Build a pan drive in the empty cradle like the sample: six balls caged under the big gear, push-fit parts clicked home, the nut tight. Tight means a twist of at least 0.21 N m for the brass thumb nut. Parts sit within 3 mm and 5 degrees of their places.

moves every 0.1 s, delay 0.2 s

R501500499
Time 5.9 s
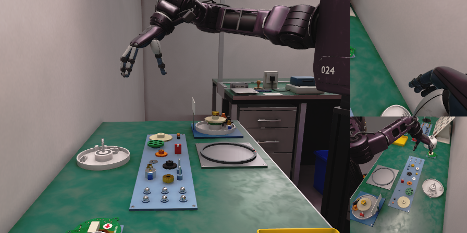C514 R483519430500600500410500457080t513490603i518589604m503590605r489590602l476588586e532481502

hold
Ri501500500r500491501l500498501
Rm501500500r500464495l502480506
Ri502500500m502500500r502446473l505455497
Rr502456456l506448473
Rl503468461
Rl502489470
Rl500500486
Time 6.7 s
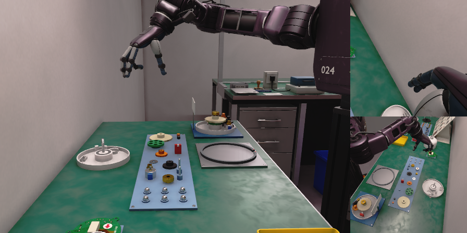C514 R483519430500600500410500457080t513490603i520589604m505590605r491536578l481543583e532481502

Rr500501496l501500495
R497497501500499500500
R490495504500498500500t500501500i500499500m500499500r500501497
R478497510500496500500t500511501i500492501m500489500
R466504515500493500500
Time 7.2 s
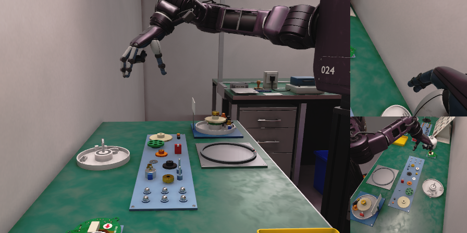C514 R483519430500600500410500456080t513489603i520589604m505590605r491533557l482532551e532481502

R458513519500491500500i500493501m500495500
R455522520500491501500t500502500i500499500m500499500
R457532520500491501500i500498500m500499500
R463539517500490501500
R469546514500490501500
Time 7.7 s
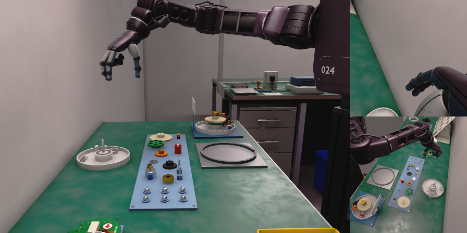C514 R466523438501600500416501446068t513500604i520580606m505581605r491534556l482533550e530483500

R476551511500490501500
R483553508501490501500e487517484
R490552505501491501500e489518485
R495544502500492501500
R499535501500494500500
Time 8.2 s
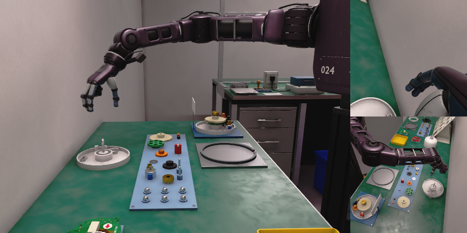C514 R451546445501600500427500432067t513500604i520579605m505579605r491534556l482533550e524490493

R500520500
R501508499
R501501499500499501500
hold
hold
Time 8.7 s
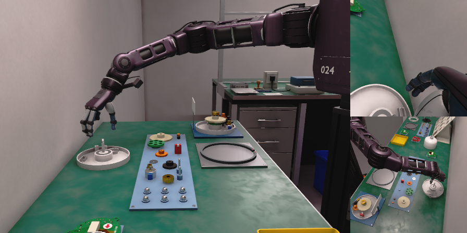C514 R449561446500600500433500426067t513500604i520579605m505579605r491534556l482533550e521497489

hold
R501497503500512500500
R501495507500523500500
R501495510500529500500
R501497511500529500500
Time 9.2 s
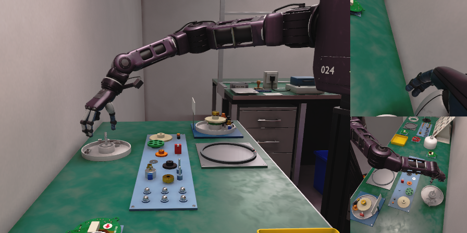C514 R448561447500600500426500433067t513500604i520579605m505579605r491534556l482533550e522495491

R500498511500530500500
R500499511500530500500e501492500
R500500511500531500500e500493499
R500500512500530500500
R499500512500530500500
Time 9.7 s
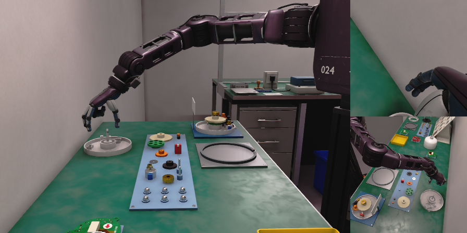C514 R448560453500600500404500472067t513500604i520579605m505579605r491534556l482533550e523491493

R499501512500530500500
R500503510500530500500
R500504510501530500500
R500505508501530500500
R501507507500527500500e490502485
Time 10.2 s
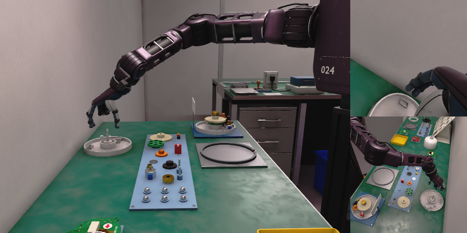C514 R448561459501600500403501524067t513500604i520579605m505579605r491534556l482533550e522491490

R501506503500518501500
hold
R501499500
hold
hold
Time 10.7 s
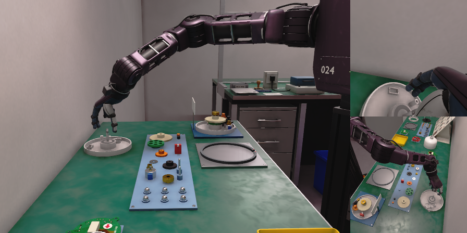C514 R448564461500600500418500557067t513500604i520579605m505579605r491534556l482533550e518492484

hold
hold
R502499499
hold
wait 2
R500496503500488500500
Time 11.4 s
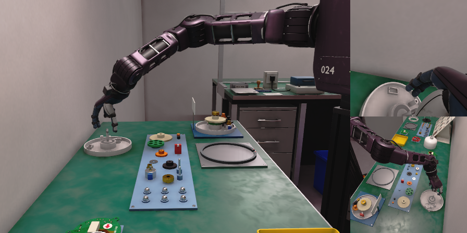C514 R448564462500600500418500557067t513500604i520579605m505579605r491534556l482533550e518492485

R499494508500475499500
R499495512500468500500
R499497513499467500500
R499499513499467500500
R499500513500467500500
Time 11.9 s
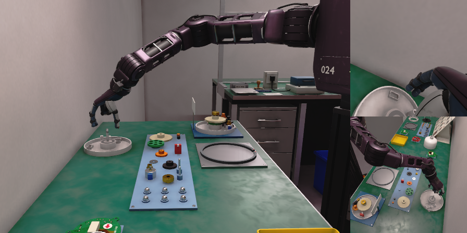C514 R447562465500600500404500527067t513500604i520579605m505579605r491534556l482533550e522492491

R499503512500468500500
R499504510500470500500
R499502506500480501500
R500500502500491501500
hold
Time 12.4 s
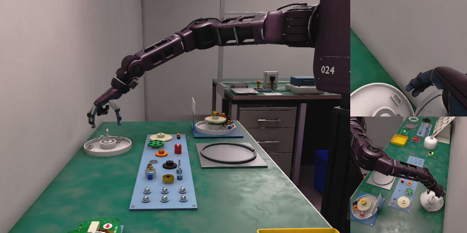C514 R446563471501600500403501474067t513500604i520579605m505579605r491534556l482533550e527494497

hold
hold
hold
R502513498e495503495
R503526497e495506492
R502529498501499501500
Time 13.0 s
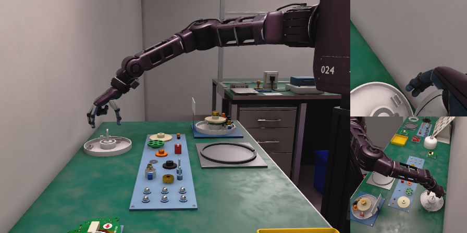C514 R446564471501600500404500470067t513500604i520579605m505579605r491534556l482533550e527494497

R502523499
R501518499500500500500
R502516499
R501512499
R501507499
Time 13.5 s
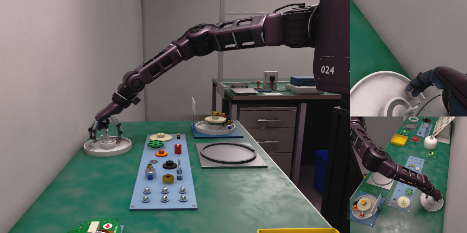C514 R446576471500600500405500470067t513500604i520579605m505579605r491534556l482533550e524499493

hold
R502500500
hold
Rt500506500i500495500m500495500
hold
Rt500506500m500495500
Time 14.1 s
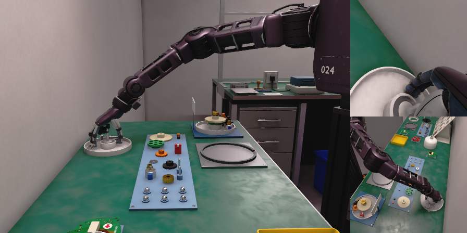C514 R446579471500600500405500470067t513500604i520579605m505579605r491534556l482533550e524501492

Rt500505500i500496500m500495500
Rt500505500i500495500m500495500
Rt500505500m500495500
Rt499500500i500495500m500495500
Rt500499500i500495500m500495500
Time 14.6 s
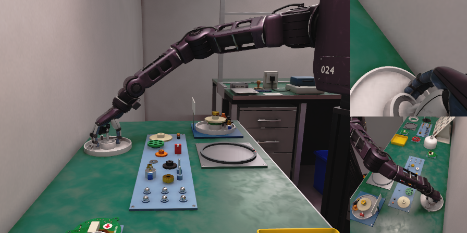C514 R446579471500600500405500470050t513508604i520571605m505571605r491534556l482533550e524501492

Ri500495500m500500499
Ri500495500m500501500
Rt500508500i500498500m500497500l500500499
Rt501521498i499493499m500490498r500500498l500500498
Rt502531494i499488497m500485496
Rt502531493i499485497m500485496r500500497l501500498
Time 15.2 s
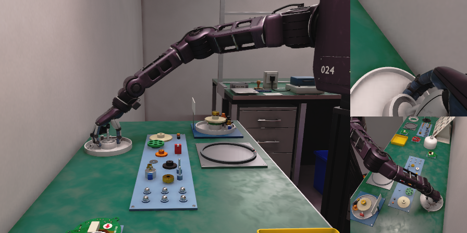C514 R446579471500600500405500470048t513506604i520566606m505568605r491534556l482533550e524501492

Rt502532493i499484497m500484496l501500498
Rr500500498
Rt502531492r500500498l500500498
Rr500500498l500500498
hold
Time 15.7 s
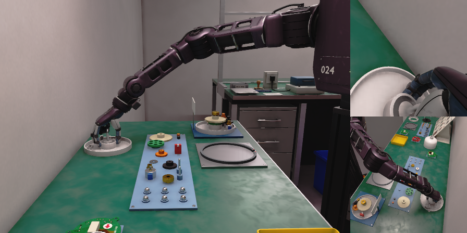C514 R446579471501600500405501470044t513509605i520565605m505567605r492533552l483533547e524501492

R501497499r500500498l500501498
R501490499500501500500
R501479499500503500500
R502465499500507500500t503531492r500501498l500501499
R502453498500512500500
R502446499500515501500
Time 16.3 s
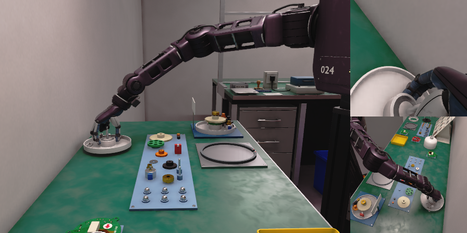C514 R446576471501600500404501472044t512510604i521565605m506567605r492533549l482534544e524499493

R502448499500515501500
R501459499500512500500
R501470499500508500500
R501484499500504500500
R501494499500502500500
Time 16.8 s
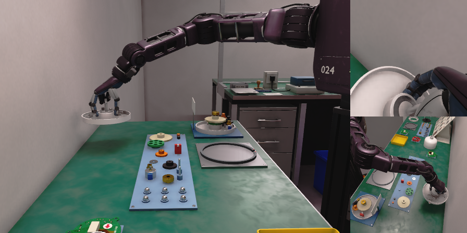C514 R447553471500600500400500493044t513510604i521566605m506567605r492534548l482534543e529489499

hold
R501499499
hold
R501497499
R501495499e500497500
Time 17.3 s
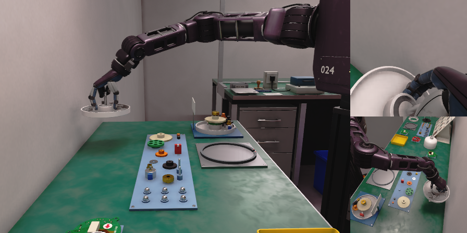C514 R446549471500600500400500498044t513510604i521566605m506567605r492534548l482534543e529488500

R501493499e500495500
R502494500
hold
hold
R501499499
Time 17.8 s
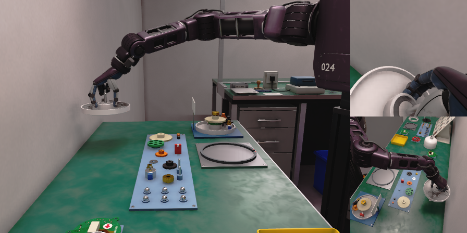C514 R447547471500600500400500498044t513510604i521566605m506567605r492534548l482534543e529487500

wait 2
B500502498
B500509491
Rt504531493m499483495r500501499l500501499 B500519480
B500531468
B500542458
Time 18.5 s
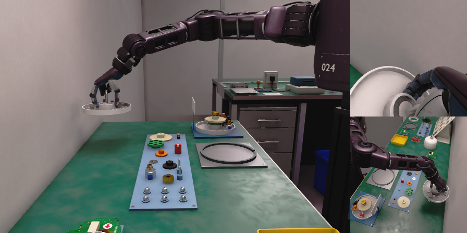C514 R448548472500600500400500499044t513510604i521566605m506567605r492534548l482535543e531487499

B501552449
B502559441
B503565434
Rt501532492i498484497m500484495r500501500 B503568431
B503571428
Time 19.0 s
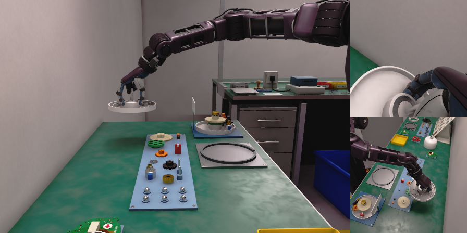C514 R469547477500600500401500516044t515509605i520565605m505566605r492535547l482535542e553487492

B503570428
B503570429
B503567432
B503562437
B502554445
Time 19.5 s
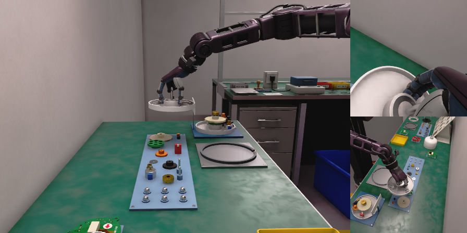C514 R501547480500600500409500540044t514509605i520565605m505566605r492536547l482535542e586487473

Rt500532492 B501546454
B500537462
B500525473
B500514485
hold
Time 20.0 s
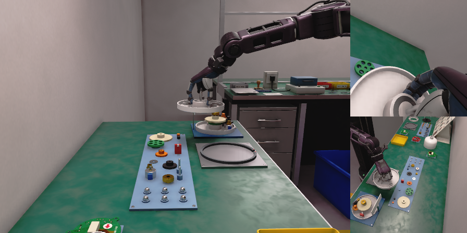C514 R523547476500600500417500556044t513509604i520565605m505566605r492536547l482535542e606487453

hold
hold
hold
hold
hold
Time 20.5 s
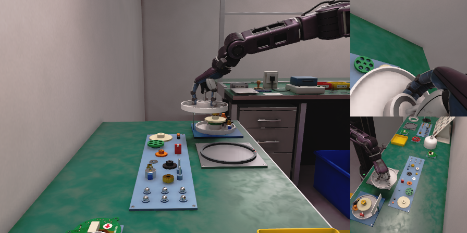C514 R525547476500600500418500557044t513509604i520565605m505566605r492536547l482535542e609487450

hold
hold
R504495494500503500500
R509492487500506500500
R516495476500512500500
R522502468500516500500
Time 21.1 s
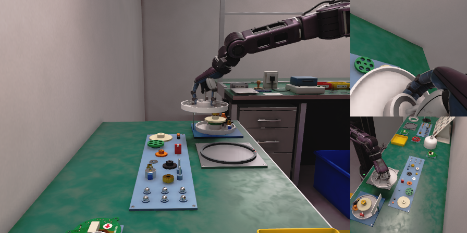C514 R525547475500600500419500558044t513509604i520565605m505566605r492536547l482535542e609487450

R524510465500519500500
R523517466500519500500
R520525470500519500500
R518532474500520499500
R513537480500520499500
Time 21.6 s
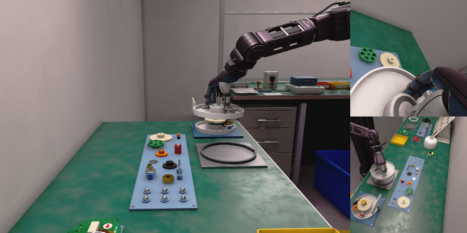C514 R535549461499600500437500578044t513509604i520565605m505567605r492536547l482535542e616488451

R510539486500519499500e475507496
R505534492499515500500e478505496
R503525496499511500500
R501513498500506500500
hold
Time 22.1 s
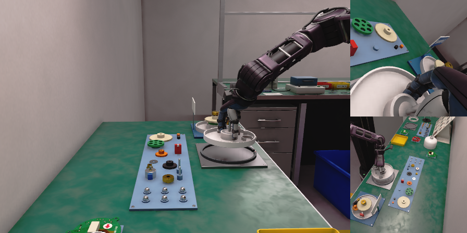C514 R541567453500600500465500594044t513509604i520565605m505567605r492536547l482535542e607492450

R500499499
hold
hold
R499502500500499499500
R497505502500498498500
R498505502500498498500
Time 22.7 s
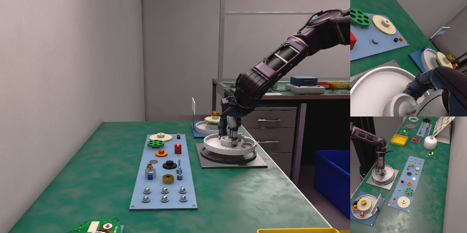C514 R541571452500600500470500595044t513509604i520565605m505567605r492536547l482535542e604493449

hold
hold
hold
hold
R501501499
R501502499
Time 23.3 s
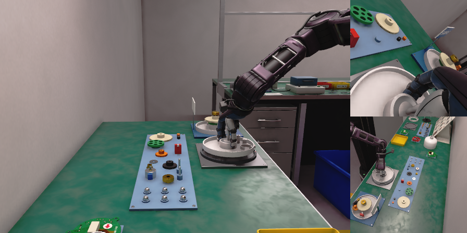C514 R541573453502600500468501595044t513509604i520565605m505567605r492536547l482535542e603493449

R501502499
R500501499
R500503499
R500504499
R501505499
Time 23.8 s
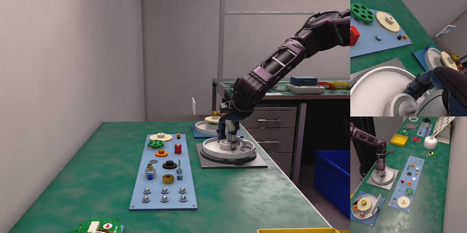C514 R541574453502600500468501595044t513509604i520565605m505567605r492536547l482535542e602494449

R501505499
R500505499
R500504499
R500499499
hold
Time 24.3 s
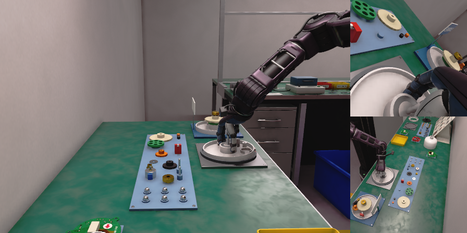C514 R541577453502600500468501595044t512510604i520565605m505567605r492536547l482535542e601495448

hold
R501499499
hold
Rt503531492
R500499499t502523496i498489498m500488497
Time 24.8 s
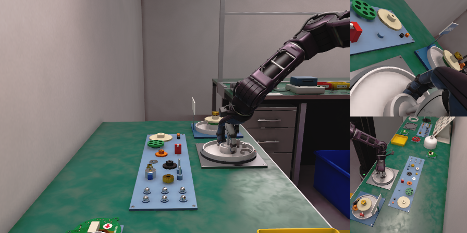C514 R541577453503600500468501595044t512509604i520565605m505567605r492536547l482535542e602495448

Rt500507500i499497500m500497500
Rt500499500i500501500m500501500
Rt500497500i500503500m500503500
Rt500495500i500505500m500505500
Rt500492499i500510499m500510499r500498502l500499501
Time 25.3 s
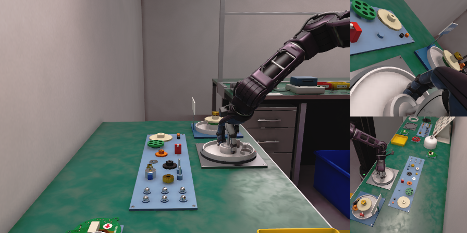C514 R541577453502600500468501595047t512507605i520567606m505568606r492536547l482535542e602495448

Rt500495500i500507500m500506500r500498505l501498504
Rt501499500r500499504l501497504
Rr500500503l500499505
Rr500500502
Rt500501500
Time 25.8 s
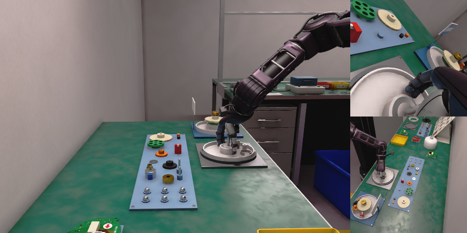C514 R541576453502600500468501595062t512501604i520576605m505576606r492534551l482533546e602495448

Rr500500502l500500501
Rt500501500l501500501
Rr500500502
R500495499
R500487499500499500500l500500501
R500476499500495500500
R501467499500490500500
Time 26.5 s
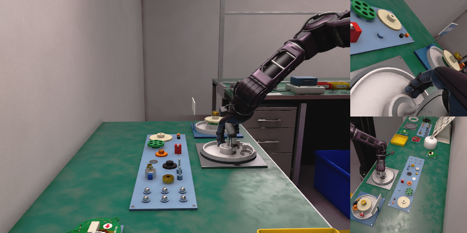C514 R541576453502600500468501595060t513503604i520576606m505576606r492534555l482533549e602495449

R501461500500486500500
R501459499500485500500
R500463499500486500500
R500473499500490500500
R499484499500494500500
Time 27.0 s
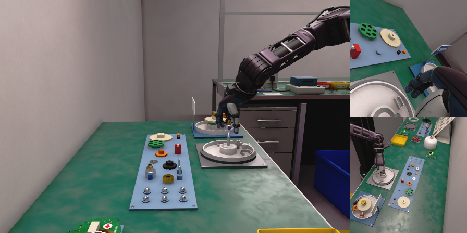C514 R541560453502600500452501588060t513503604i520576606m505576606r492534555l482533550e612491451

R500493499
R500498499
hold
hold
B500499500
